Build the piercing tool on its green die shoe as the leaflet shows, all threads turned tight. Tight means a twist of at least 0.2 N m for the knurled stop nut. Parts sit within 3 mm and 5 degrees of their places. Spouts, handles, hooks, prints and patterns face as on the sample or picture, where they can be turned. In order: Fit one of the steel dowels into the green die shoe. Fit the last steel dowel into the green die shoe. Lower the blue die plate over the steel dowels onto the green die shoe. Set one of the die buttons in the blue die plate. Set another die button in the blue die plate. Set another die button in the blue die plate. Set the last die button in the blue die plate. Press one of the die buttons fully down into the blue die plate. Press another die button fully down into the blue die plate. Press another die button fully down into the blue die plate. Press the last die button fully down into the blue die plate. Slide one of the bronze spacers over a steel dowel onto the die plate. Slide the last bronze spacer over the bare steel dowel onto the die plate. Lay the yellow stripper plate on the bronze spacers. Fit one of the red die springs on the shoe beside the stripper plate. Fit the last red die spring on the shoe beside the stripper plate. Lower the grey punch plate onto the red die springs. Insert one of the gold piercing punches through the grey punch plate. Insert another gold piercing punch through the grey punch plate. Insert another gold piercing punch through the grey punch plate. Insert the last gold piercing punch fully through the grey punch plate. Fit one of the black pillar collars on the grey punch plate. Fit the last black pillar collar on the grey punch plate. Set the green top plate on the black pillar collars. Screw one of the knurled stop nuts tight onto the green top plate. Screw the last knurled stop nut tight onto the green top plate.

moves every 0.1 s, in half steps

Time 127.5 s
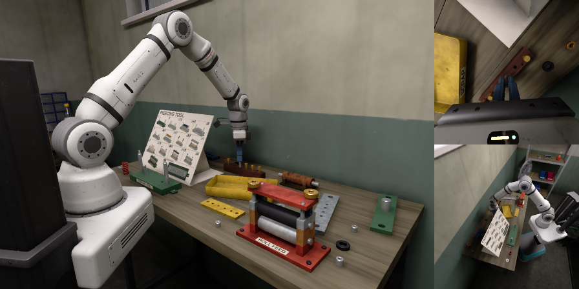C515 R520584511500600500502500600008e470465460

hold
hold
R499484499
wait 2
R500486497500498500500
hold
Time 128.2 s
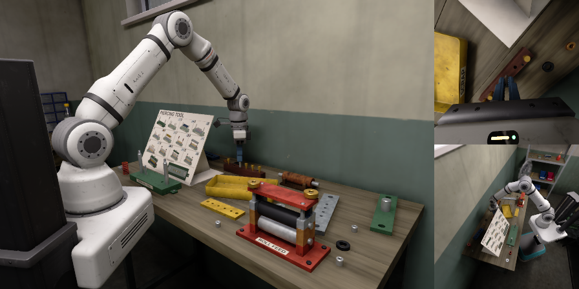C515 R520584511499600500502500600008e470465460

R500486497499496499500
hold
hold
R499488499501498499500
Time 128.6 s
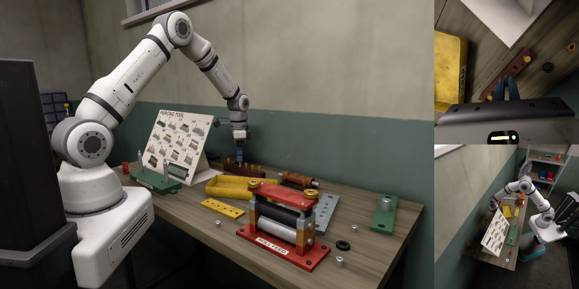C515 R520584511500600500500500600008e470465460

hold
R499488499500498500500
hold
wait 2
R500488497500498500500
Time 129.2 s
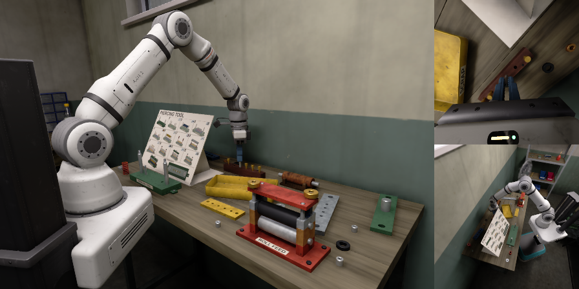C515 R520583511500600500499500600008e470465460

hold
R500488497500496500500
hold
R499488499500496500500
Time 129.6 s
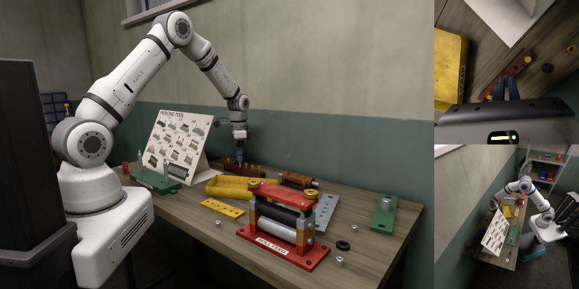C515 R520583511499600500497500600008e470465460

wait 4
R499486499
hold
hold
R500486497500498500500
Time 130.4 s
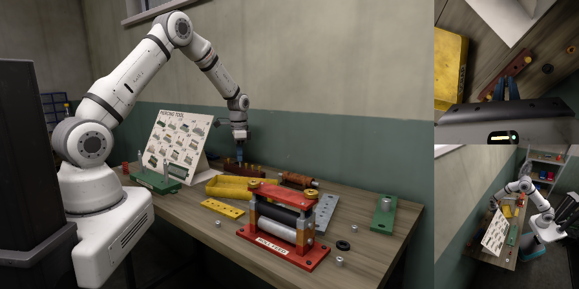C515 R520583511499600500496500600008e470465460

R500488497500496500500
hold
R500488497500496497500
hold
